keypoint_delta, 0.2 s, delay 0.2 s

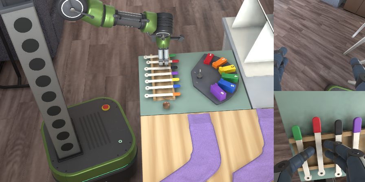R 43 977 1138, -1 100 -3, -1 -3 -100, 19, tips 0 -19 145, 12 17 147, -12 18 147. L -242 789 1700, 60 71 36, 51 0 -86, 126, tips 0 75 145, 12 -74 147, -12 -74 147. Base. Camera 1780, -5 71 70, 100 7 0

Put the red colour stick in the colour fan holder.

R501501500501500490501500509t500505500i500495500m500495500 L500500500 B500500500
